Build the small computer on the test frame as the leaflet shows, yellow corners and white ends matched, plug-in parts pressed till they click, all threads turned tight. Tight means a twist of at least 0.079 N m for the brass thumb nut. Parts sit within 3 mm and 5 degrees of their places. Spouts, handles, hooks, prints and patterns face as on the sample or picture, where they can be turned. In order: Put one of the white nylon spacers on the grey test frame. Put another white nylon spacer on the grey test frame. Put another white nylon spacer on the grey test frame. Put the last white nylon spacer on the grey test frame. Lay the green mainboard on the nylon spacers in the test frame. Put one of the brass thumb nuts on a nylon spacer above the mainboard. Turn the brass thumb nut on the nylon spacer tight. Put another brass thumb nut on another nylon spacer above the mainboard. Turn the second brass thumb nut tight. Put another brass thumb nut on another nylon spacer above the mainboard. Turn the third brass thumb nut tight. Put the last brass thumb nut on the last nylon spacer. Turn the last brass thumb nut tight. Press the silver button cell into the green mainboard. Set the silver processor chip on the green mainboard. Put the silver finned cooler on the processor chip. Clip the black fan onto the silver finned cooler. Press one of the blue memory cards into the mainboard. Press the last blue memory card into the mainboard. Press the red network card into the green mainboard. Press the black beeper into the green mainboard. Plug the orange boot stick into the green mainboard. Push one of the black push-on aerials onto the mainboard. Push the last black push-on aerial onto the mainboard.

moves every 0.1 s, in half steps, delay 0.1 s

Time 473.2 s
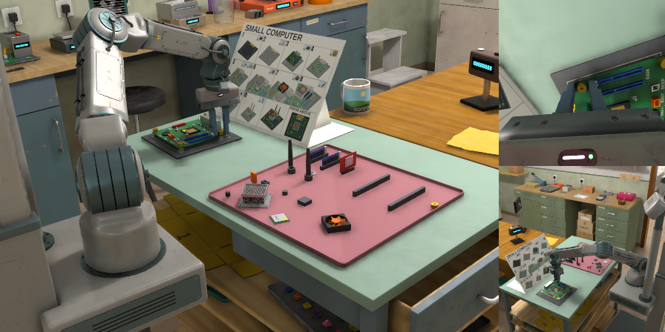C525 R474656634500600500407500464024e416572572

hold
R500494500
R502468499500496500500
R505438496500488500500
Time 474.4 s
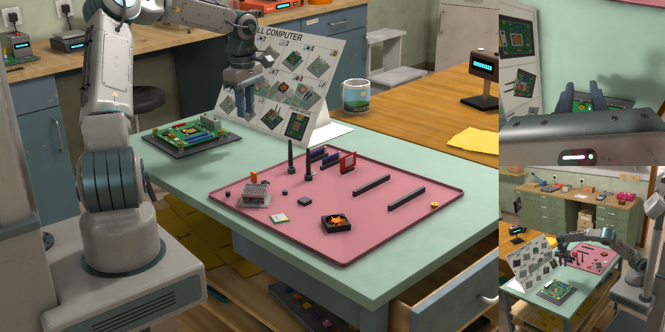C525 R495637613500600501444500417026e427555561

R589504415500422500500e564472467
R588506415500422500500e563478468
R585504419499422498500
R583504421499420498500
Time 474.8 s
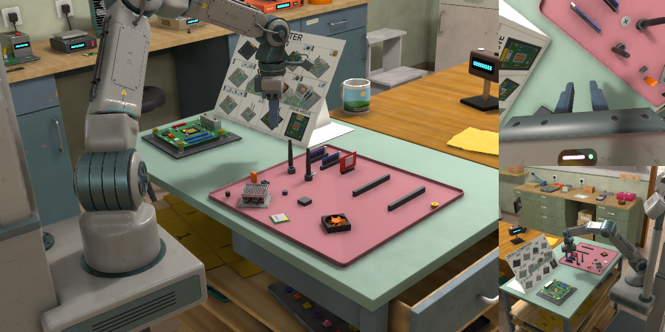C525 R513638596500600500495500400026e440549554

R582504422500420500500
R582504422500422500500
R580504424500422500500
R580502424500420500500e560500471
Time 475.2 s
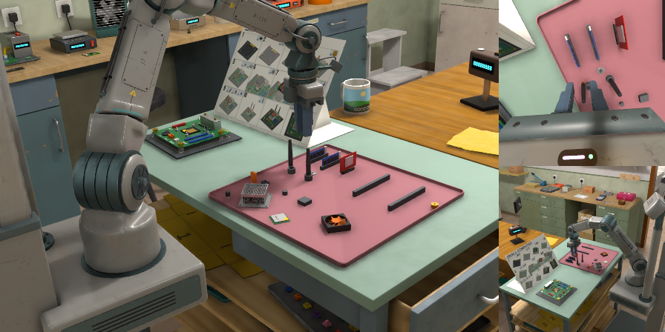C525 R529639580500600500549500413026e454547547

R582504424500420500500
R582506422500422500500
R583504421500422500500
R585504419499420498500
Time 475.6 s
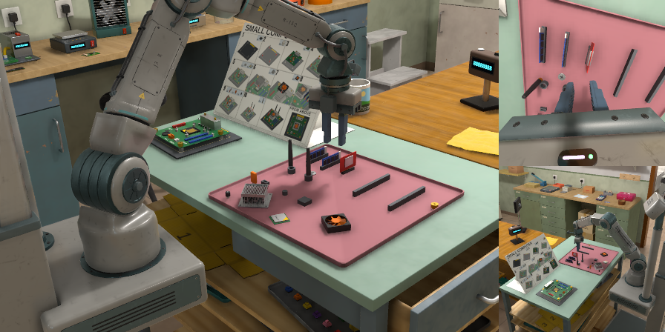C525 R546640564500600500588500452026e467547540

R586504418499420498500
R589506415500422500500e569522461
R591506412500424500500e570530460
R592506411502428499500e573534455
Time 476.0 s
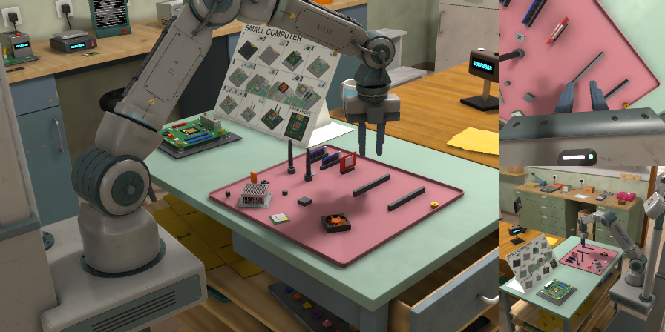C525 R564641546500600500600500505026e481550532

R592506411502432499500
R589512415500438500500
R577532426499448498500
R560548443499458498500
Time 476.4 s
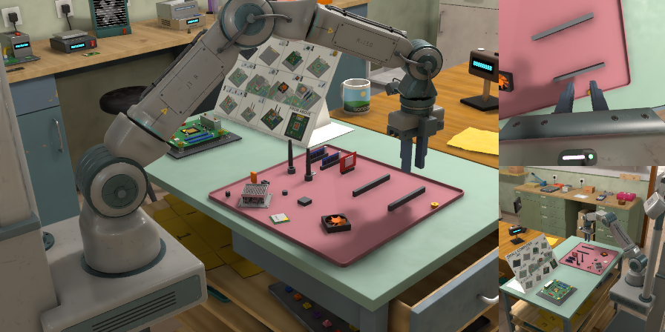C525 R582643529500600500587500550026e497559522

R538558464500470500500
R520558484500480500500
R507538495501488497500
hold
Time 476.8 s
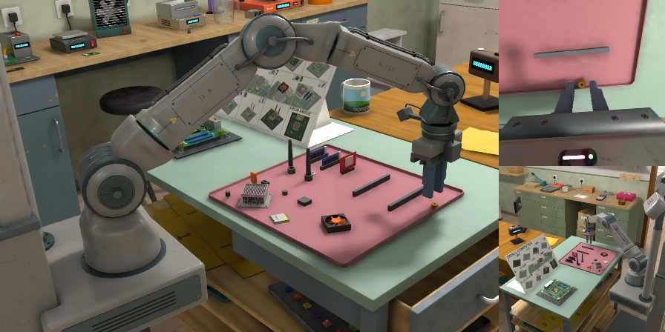C525 R589654522500600500575501566026e506567517

R500500500
hold
hold
hold
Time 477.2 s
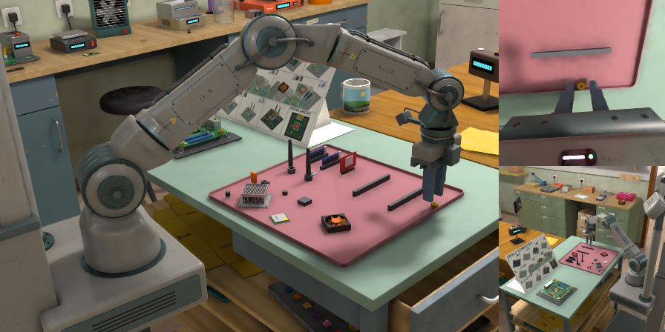C525 R589655522501600500574499567026e506568516

R497510499
R497522497498502501500
R497526497
R500518500500500500500
R500512500
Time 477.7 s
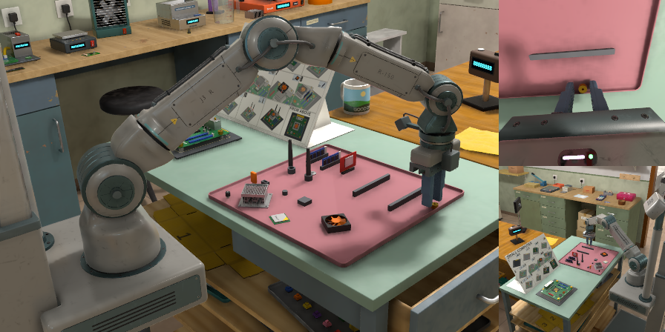C525 R589658522500600499575500566026e507569517

R500508500
hold
hold
R500500500500500500474
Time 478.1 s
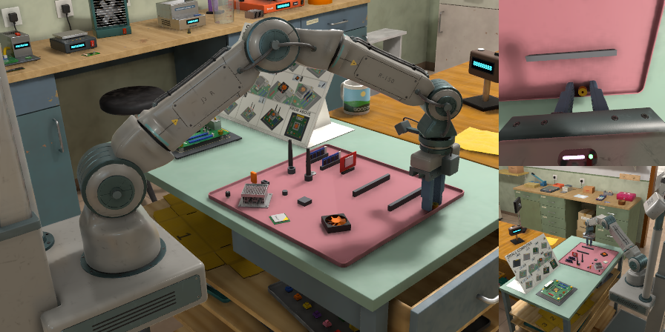C525 R589660522500600500575500566026e507569517

hold
hold
hold
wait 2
R498470501500498500500
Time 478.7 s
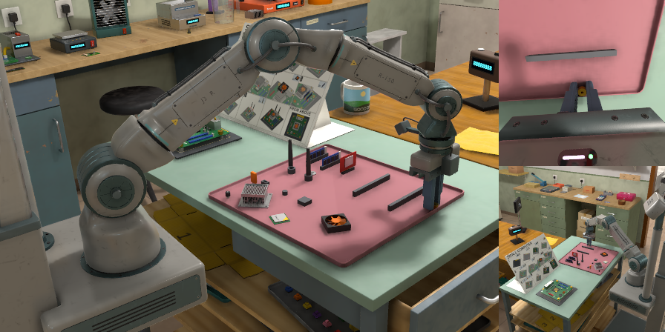C525 R589660522500600500575500566014e507569517

R494440507500496500500e481476505
R477426524500492500500
R458440546500486500500
R436462569500478500500
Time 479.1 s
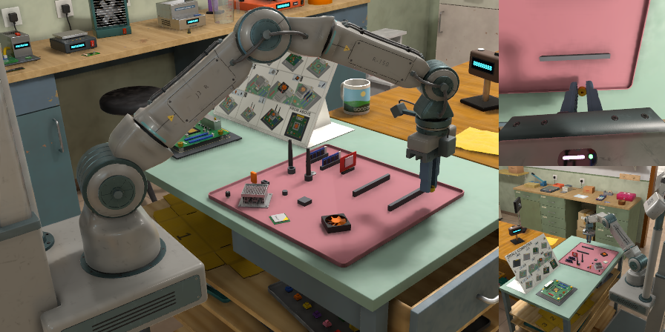C525 R586649525500600500572500569014e504565518

R419480584500474500500
R410492594498470501500
R410494596498468501500
R410496596501466502500
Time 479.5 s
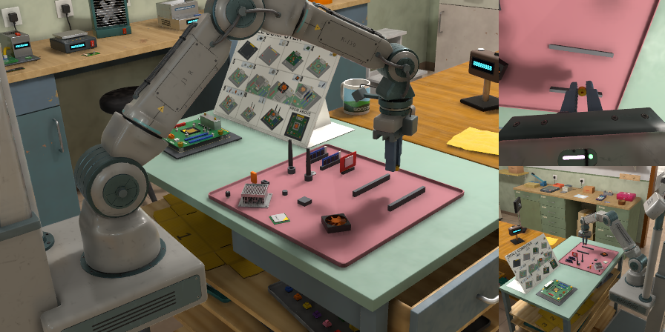C525 R570645542501600499557500582014e492554523

R410498594501464502500e446472527
R410498594500460500500e449476528
R408496597500458500500e452480525
R410496594501458502500e457484521
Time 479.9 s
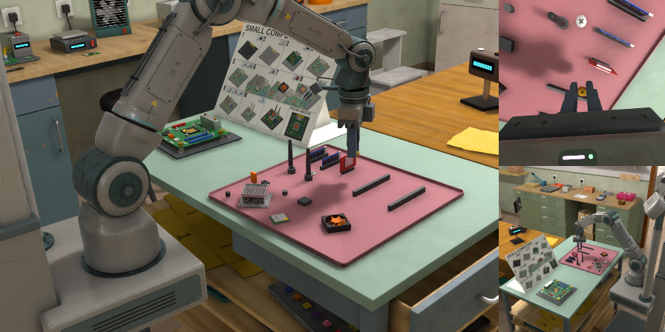C525 R551645562501600499533500594014e481548528

R410496594501458502500
R410498594500456500500
R410496596500454500500
R410496596500454500500
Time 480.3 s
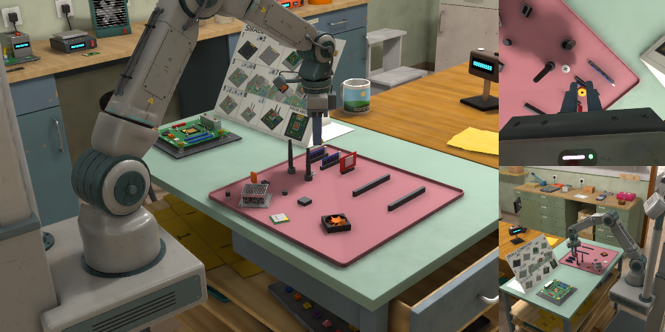C525 R533644582501600500503500600014e472546533

R410498596501454502500
R408498595501454502500
R410498594503454501500e471510537
R410496596502454499500e471512541
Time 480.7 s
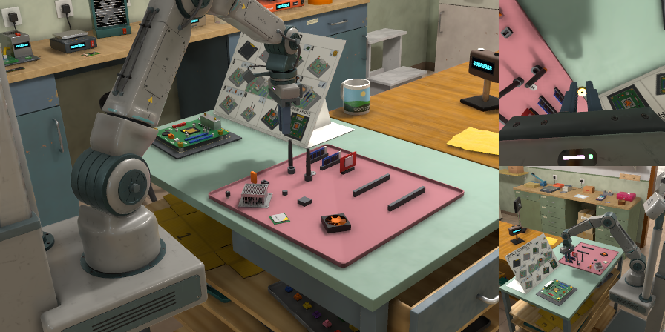C525 R514644601500600500470500595014e467546538

R410496596500456500500
R410498594500458500500
R410498594500458500500
R410496594502458499500
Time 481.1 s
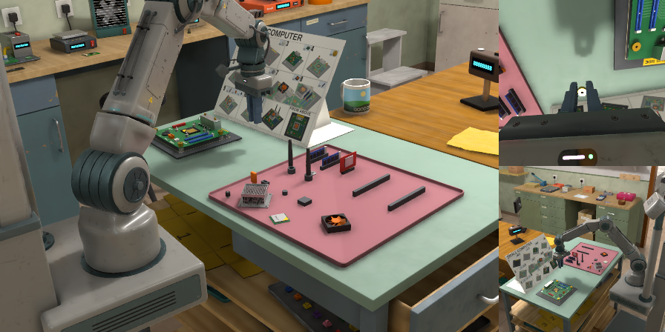C525 R496643621500600500442500582014e462550547

R410496596502460499500
R410498594501462502500
R410498594501464502500e468554563
R410498594500468500500
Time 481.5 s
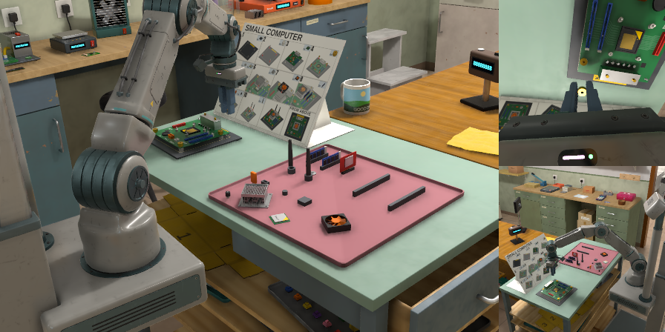C525 R477643641500600500422500562014e458557558

R412500594502470499500
R421514584502476499500
R433530571500480500500
R454546548500484500500
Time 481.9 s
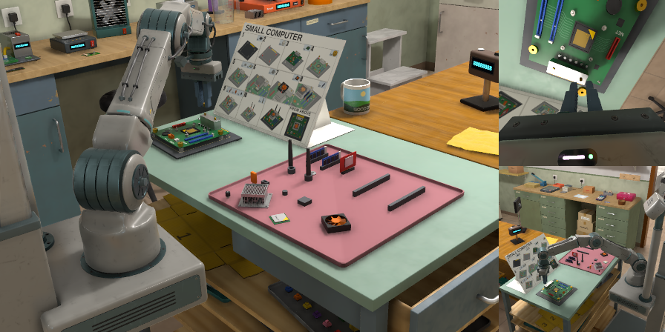C525 R460644659501600500411500545014e450572571

R474554527501490502500
R494536511503494501500
R499512503
hold
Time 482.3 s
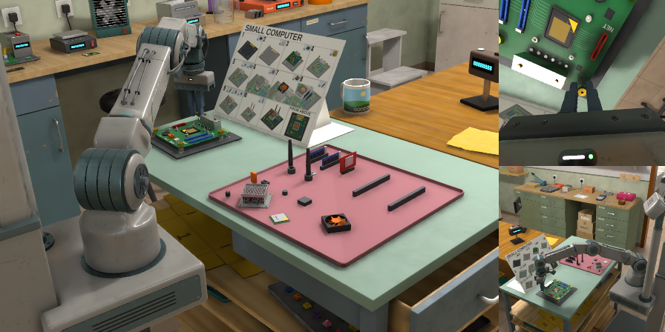C525 R455653665500600500408500539014e447582578

hold
hold
R500504500
R501506497
R501510497
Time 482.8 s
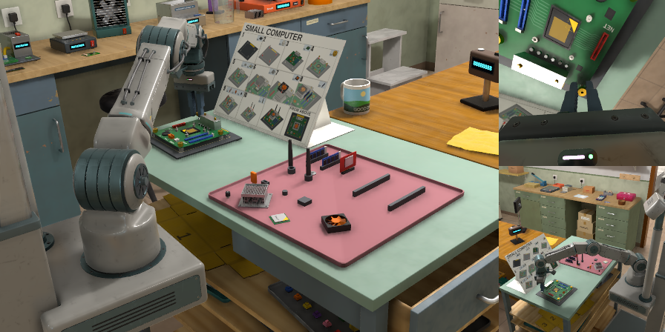C525 R455653665500600501408500539014e447582577

R501508497
R500508500
R500508500
hold
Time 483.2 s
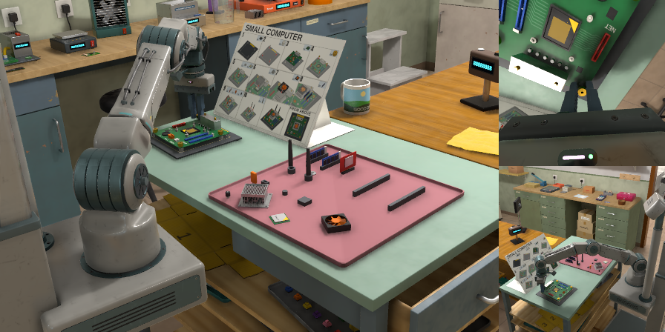C525 R455654664500600501408500539014e448582577

hold
hold
R500500500500526500500
R499502503500556500500
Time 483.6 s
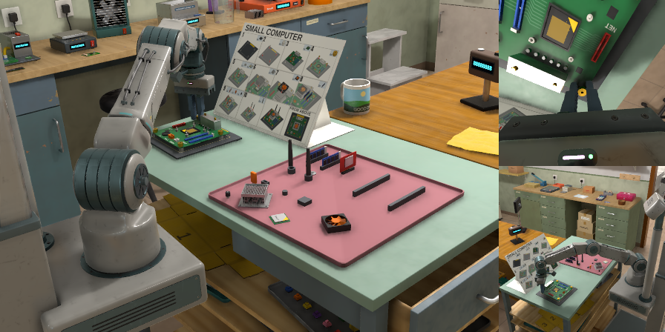C525 R455655664500600501408500540014e448582578

R497502503500588500500
R496502506500608500500
R496502506498618501500
R498502507500620500500
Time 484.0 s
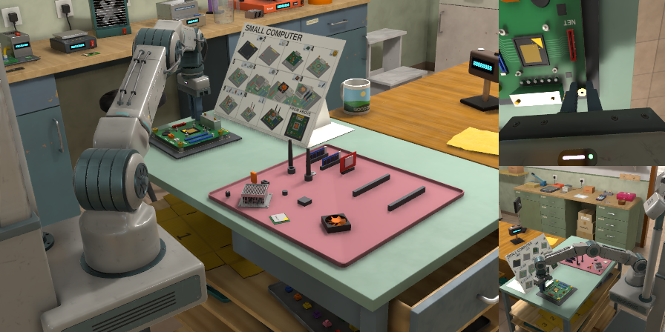C525 R455655665501600500451500587014e445583578

R500502506500620500500
R503502507500620500500
R503502507500620500500
R505502507500622500500
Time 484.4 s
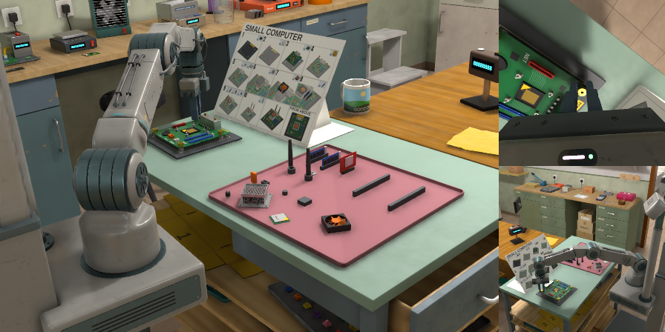C525 R454655667500600500533500594014e442586580

R506502504500622500500e483512506
R508502503500620500500
R507502502500620500500
R509502501500620500500
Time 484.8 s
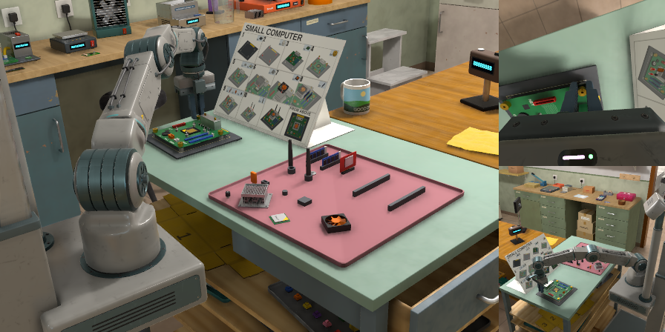C525 R455655668500600500593500537014e439588581

R508502499500622500500
R507500497500622500500
R507500497500620500500
R507500495500620500500
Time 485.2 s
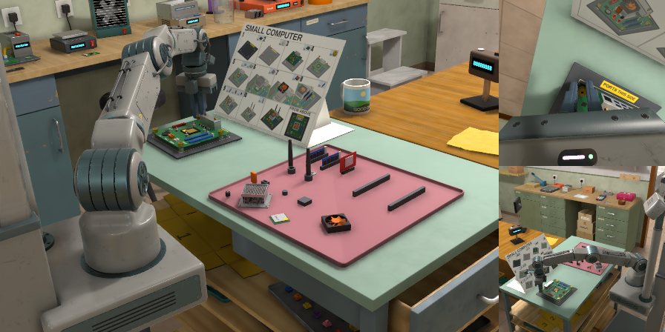C525 R457655667500600500589500454014e438589582

R506500493500620500500
R504500494500620500500
R503500492500620500500
R502500493500622500500
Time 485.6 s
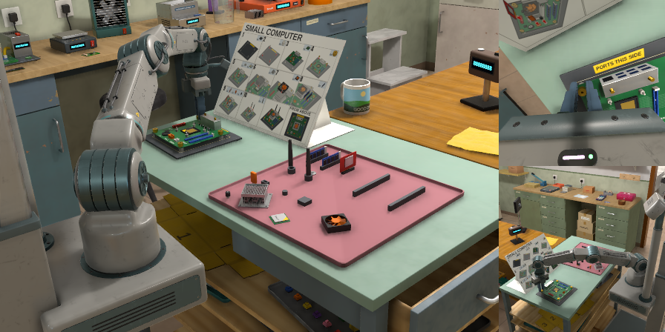C525 R458655666500600500524500403014e436588582

R500500494500622500500e478496498
R500500494500620500500
R498500494500620500500
R496500495500620500500
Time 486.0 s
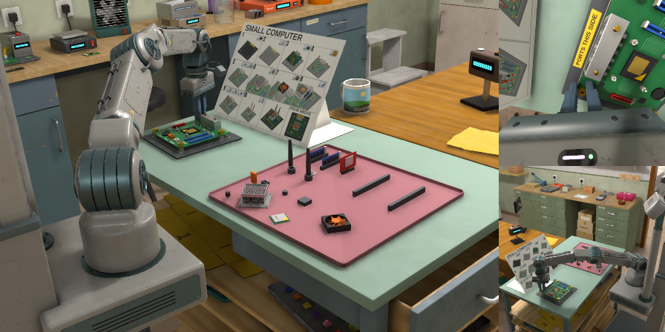C525 R458655665500600500442500418014e432587581

R494500496500620500500
R495500498500618500500
R496500500500600500500
R498500501500572500510
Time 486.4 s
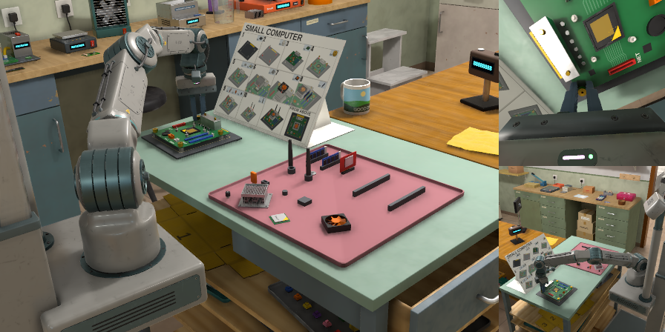C525 R456655664500600500401500488014e429587581

R500500506500516500505
R500500511500462500500
R501500508500418500500e510514505
R501500504500392500500
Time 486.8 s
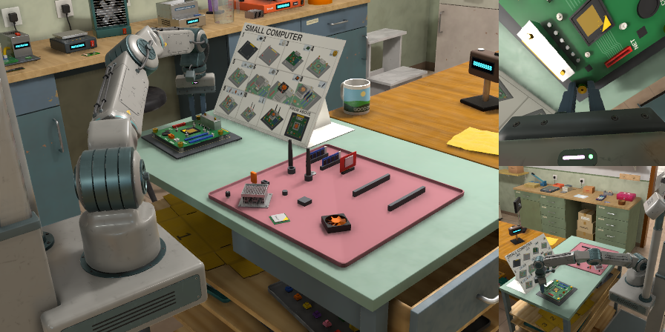C525 R456655666500600500401500489019e429589582

R498500501500382500500
R500498500500380500500
R502498499500380500500
R500500500500378500500
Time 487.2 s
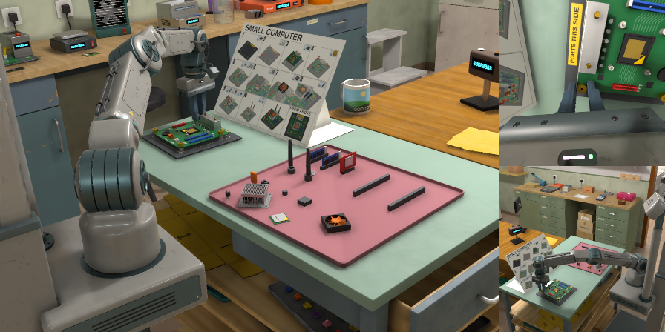C525 R456655666500600500441500419019e431589582

R500500500500378500500
R500498500500380500500
R500498500500380500500
R499500498500380500500
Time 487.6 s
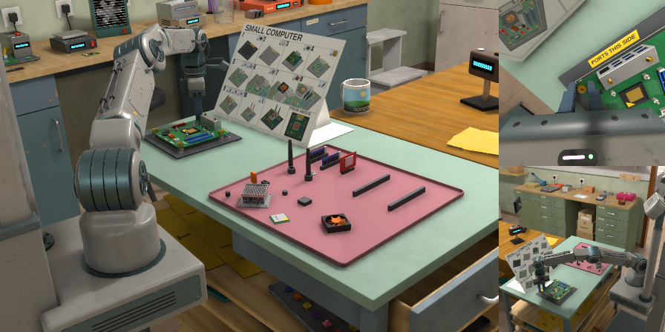C525 R456655666501600500522500402019e434588581

R501500497500380500500
R502500499500380500500
R500498500500378500500
R500500500500378500500e506498500
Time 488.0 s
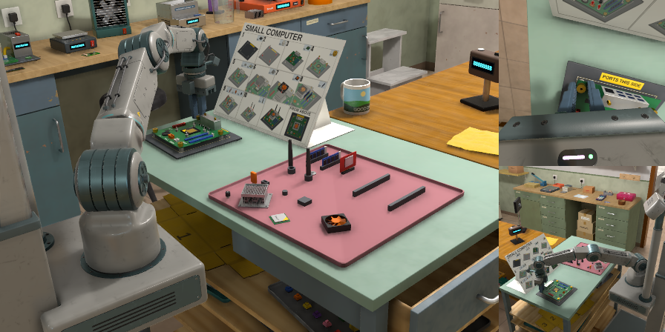C525 R456655666501600500588500453019e437586580

R500500500500380500500
R498500501500380500500
R500500500500380500500
R502498499500380500500
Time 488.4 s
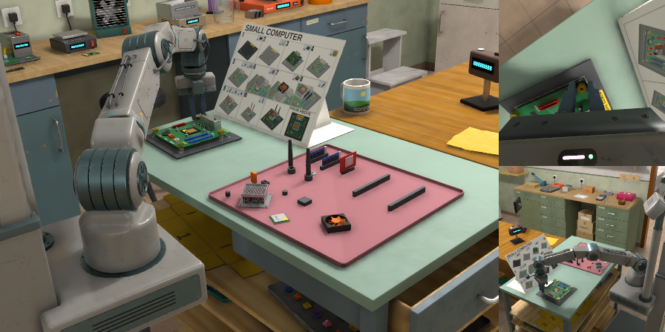C525 R456655666500600500594500535019e439585580

R499500498500378500500
R502500499500378500500
R500500500500380500500
R500500500500380500500
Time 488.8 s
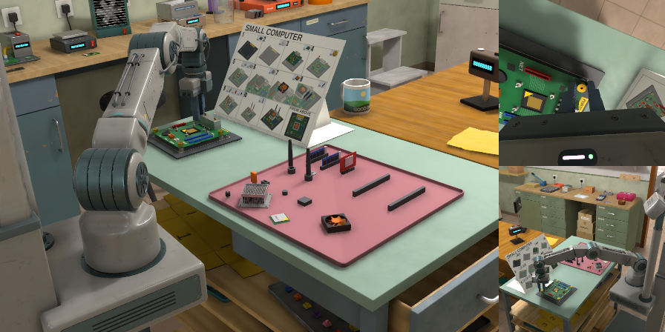C525 R456655666500600500534500594019e442585580

R500500500500380500500
R500500500500380500500
R502500499500380500500
R499500498500382500500
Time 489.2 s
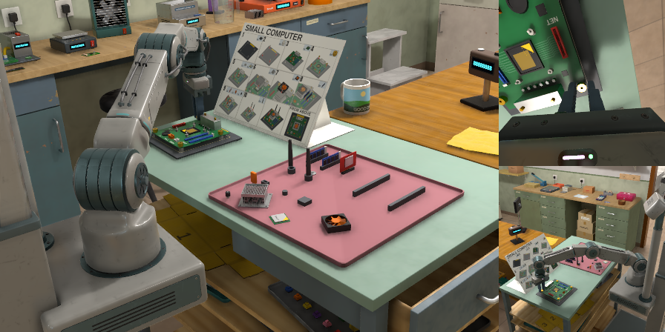C525 R456655666500600500452500588019e445586580

R501498497500400500500
R500498500500424500500
R500500500500458500500
R500500500
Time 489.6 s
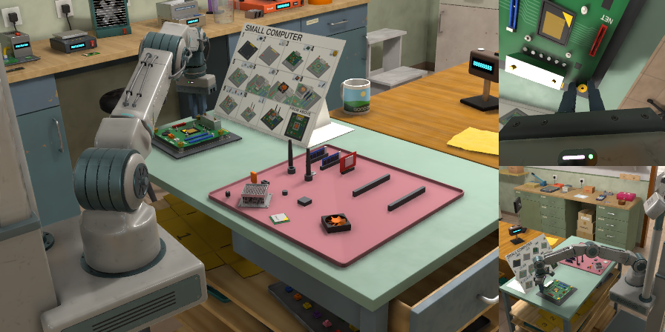C525 R456655666501600500409501541019e448586579

hold
hold
R500500500500526500482
R500500500502556499500e487494501
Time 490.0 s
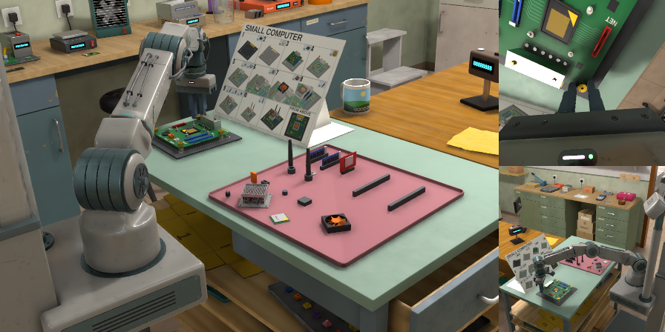C525 R456655666500600500408500540016e448586579

R502500499502586499500
R500500500500606500500
R500500500500618500500
R500500500500622500500
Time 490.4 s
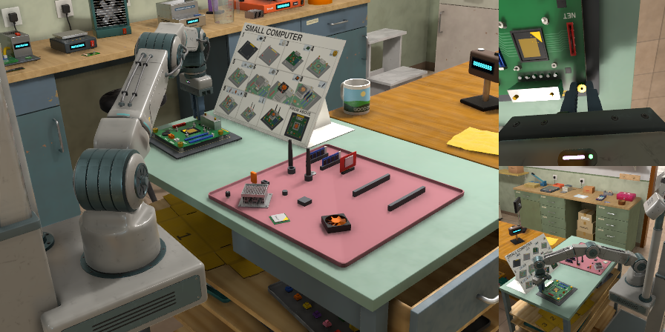C525 R456655666500600500451500587014e446586579

R500500500500620500500
R500500500500620500500
R500500500500620500500
R500500500500622500500
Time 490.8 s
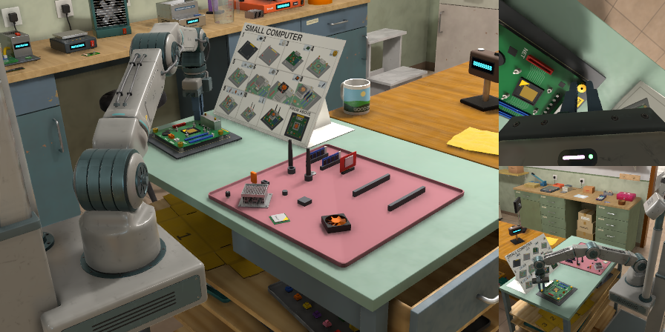C525 R456655666500600500533500594014e443585580

R500500500500622500500
R500500500500620500500e480502503
R500500500500620500500
R500500500500620500500
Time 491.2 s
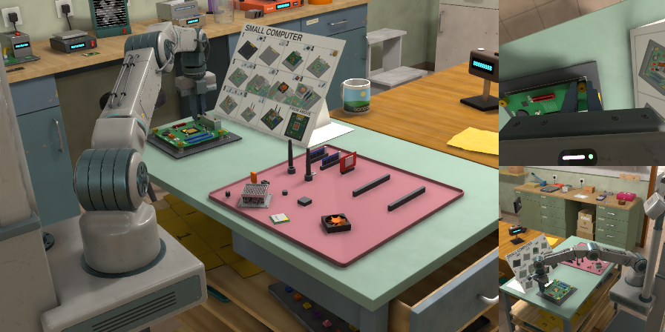C525 R456655666500600500593500537014e440585580

R500500500500620500500
R500500500500620500500
R500500500500622500500
R500500500500622500500
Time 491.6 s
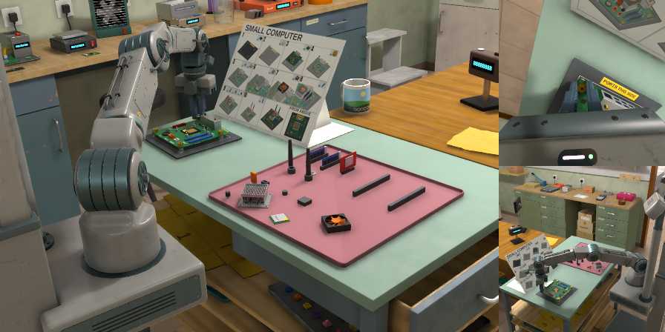C525 R456655666500600500589500454014e437586580

R500500500500620500500
R502500499500620500500
R502500499500620500500
R502500499500622500500
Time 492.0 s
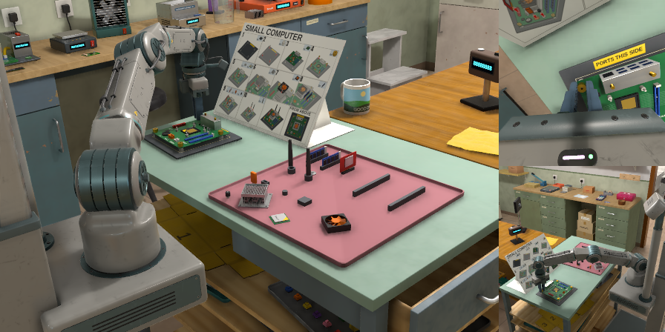C525 R456655666500600500524500403014e434587581

R502500499500622500500e482510505
R500500500500620500500
R500500500500620500500
R500500500500620500500
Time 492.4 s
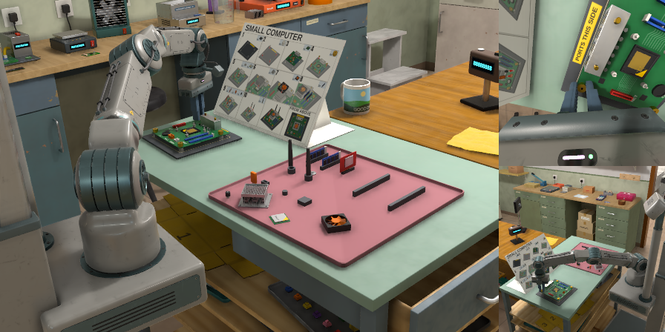C525 R456655666500600500442500418014e432588582

R500500500500620500500
R502500499500618500500
R502500499500600500500
R502500499500572500510
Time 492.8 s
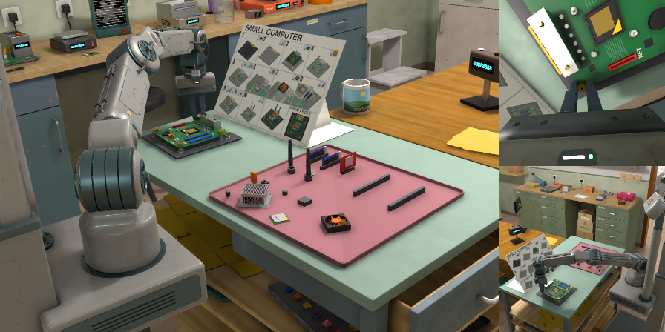C525 R456655666500600500401500488014e430590582

R500500500500516500505
R499500498500462500500
R499498498500418500500
R500498500500392500500
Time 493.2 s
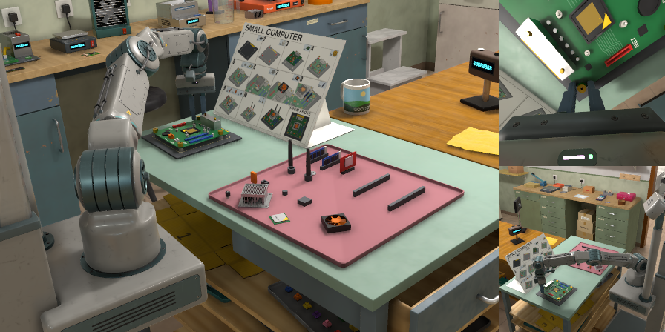C525 R456655666500600500401500489019e429590582

R501500502500382500500e506500500
R500500500500380500500
R499500498500380500500
R502498499500378500500
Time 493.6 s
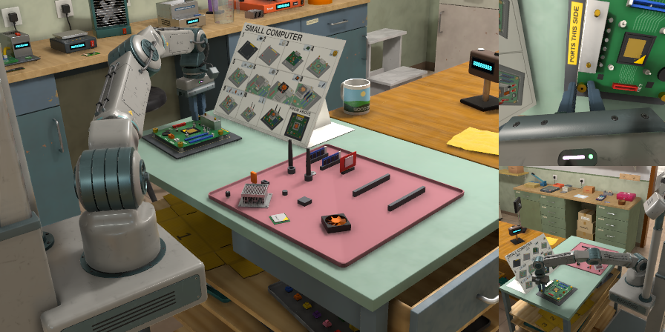C525 R456655666500600500441500419019e431589582

R502500499500378500500
R500498500500380500500
R499500498500380500500
R500500500500380500500
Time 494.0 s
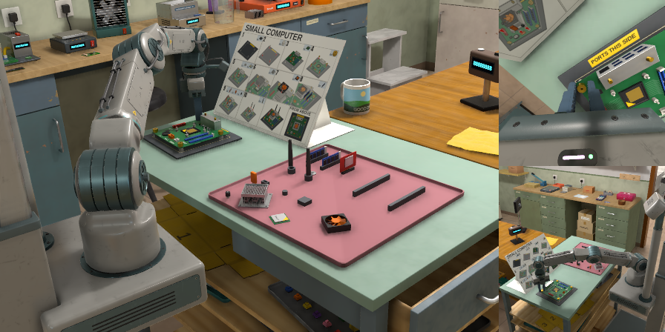C525 R456655666500600500522500402019e434587581

R500500500500380500500
R502498499500380500500
R499498498500378500500
R500500500500378500500e508500499
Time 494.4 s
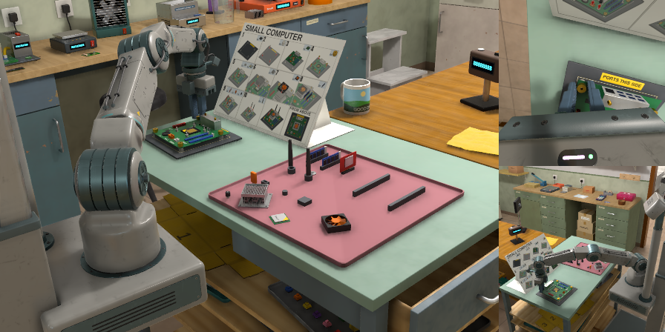C525 R456655666500600500588500453019e436586581

R500500500500380500500
R498500501500380500500
R500498500500380500500
R502500499500380500500
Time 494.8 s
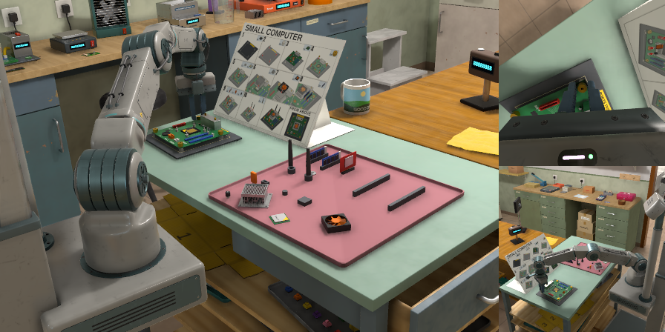C525 R456655666500600500594500535019e439585580

R500500500500378500500
R502500499500378500500
R500500500500380500500
R499500498500380500500
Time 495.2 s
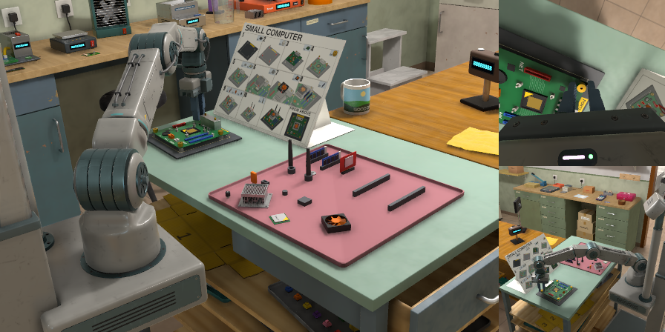C525 R456655666500600500534500594019e442585580

R499500498500380500500
R502500499500380500500
R502500499500380500500
R500500500502382499500
